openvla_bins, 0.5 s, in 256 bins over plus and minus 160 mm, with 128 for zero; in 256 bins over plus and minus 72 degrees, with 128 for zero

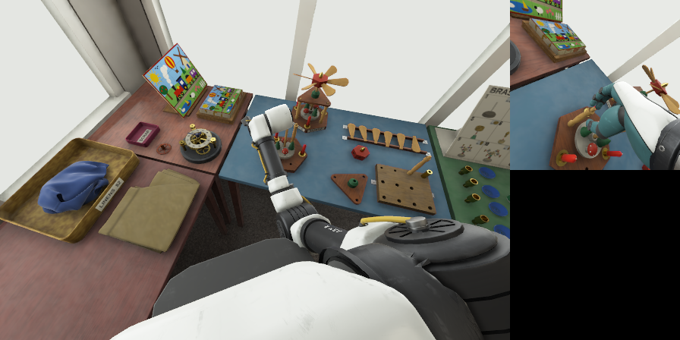R 61 -157 805, 3 45 89, -2 -89 45, 28, tips 15 28 124, 24 71 125, 6 72 125, -10 41 62, -21 39 57. Base. Camera 732, 0 -55 -83

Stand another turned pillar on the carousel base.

127 118 114 128 128 128 65 128 128 129 128 124 128 128 122 128 128 128 131 128 128 129 128 128 128
